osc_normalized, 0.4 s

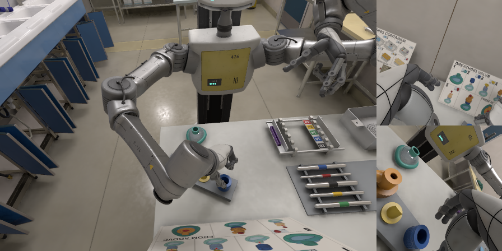R 633 -85 945, 16 35 -92, -90 43 1, 61, tips 12 12 134, 26 89 136, 7 89 135, -11 44 72. L 485 143 1169, 33 -72 -61, -88 -46 7, 104, tips 9 10 133, 26 -112 135, 7 -113 135, -11 -44 71. Camera 924 -185 1490, -68 0 -73, 5 100 -6

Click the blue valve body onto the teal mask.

[0.006, -0.008, -0.180, -0.004, -0.012, -0.014, -0.16, -0.001, 0.007, 0.000, 0.000, -0.008, 0.000, 0.000, 0.000, 0.000, 0.000, 0.000, 0.000, 0.000, 0.000, 0.000, 0.000, 0.000, 0.000, -1.00, 0.000, 0.000, 0.000, 0.000, 0.000, 0.000, 0.000, 0.000, 0.000, 0.000, 0.000, 0.000]
